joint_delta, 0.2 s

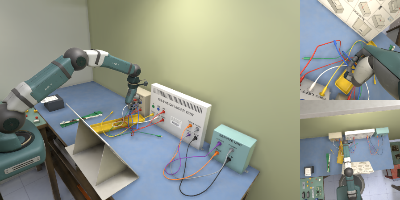R joints -3 52 63 71 -168, 697 13 160, 52 -9 -85, -84 12 -53, 0, tips 18 38 106, 19 51 108, 7 45 63. Torso joints 623. Base. Camera 16 -795 720, 63 65 -43, 73 -68 5

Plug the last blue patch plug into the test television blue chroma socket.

R499497503500501500t500505497i501494496m500500501
